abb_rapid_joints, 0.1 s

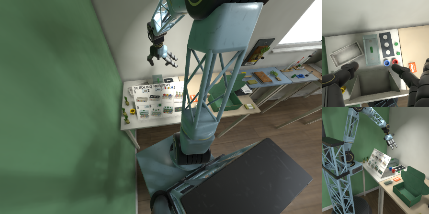R joints 23 12 13 112 164 -39 -61, 674 -162 344, 28 -19 -94, -49 -87 3, 85, tips 0 -56 176, 30 123 158, 0 53 178, -30 123 158. Torso joints 503. Base. Camera 4 171 843, 51 -26 -82, -46 -89 0
MoveAbsJ [23.4,11.5,13.3,112.3,163.9,-39.2,-60.7], vmax, fine, tool0;
g_MoveTo 85.1;
Set_thumb [0.0,-55.5,175.9];
Set_index [30.3,123.2,158.4];
Set_middle [0.0,52.8,177.9];
Set_ring [-30.3,123.3,158.4];
Set_torso [502.9];
Set_base [0.0,0.0,0.0];

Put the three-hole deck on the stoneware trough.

MoveAbsJ [31.4,12.5,20.8,111.8,163.9,-39.1,-66.2], vmax, fine, tool0;
Set_thumb [0.0,-55.1,175.9];
Set_index [30.3,125.3,156.6];
Set_middle [0.0,53.1,177.9];
Set_ring [-30.3,125.3,156.6];
Set_base [-0.1,0.0,0.0];
